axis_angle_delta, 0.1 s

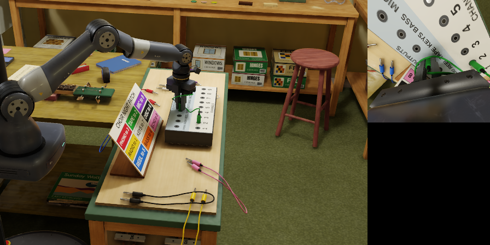R 573 374 96, 0 0 -100, 90 -43 0, 14. Base. Camera 772 -1329 998, -9 86 -49, 99 12 2

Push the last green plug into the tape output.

position: 0.0 0.1 0.2; rotation: 0.19 -0.98 -0.07 0.2; gripper: 0.0
base: 0.0 0.0 0.0
